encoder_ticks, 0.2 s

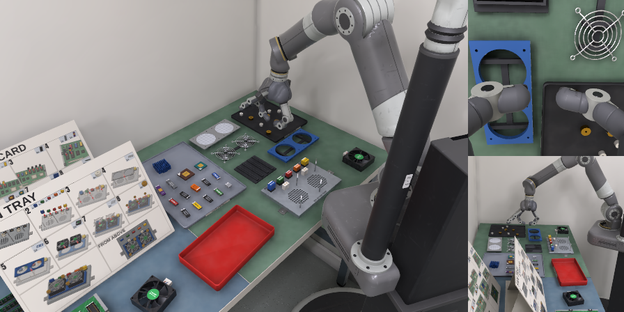R joints -27 27 -17 102 1 61 -42, 585 160 118, 1 11 -99, 89 45 5, 23, tips 0 -27 158, 30 125 157, 0 20 160, -30 123 158. Torso joints 736. Base. Camera -482 576 885, 75 -19 -63, -27 -96 -3
1736,2351,1855,3209,2060,2739,1576,23,0,-27,158,30,125,157,0,20,160,-30,123,158,736,0,0,2048

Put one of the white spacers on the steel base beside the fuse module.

1756,2387,1856,3162,2054,2756,1560,19,0,-22,158,30,125,157,0,20,160,-30,125,157,736,0,0,2048
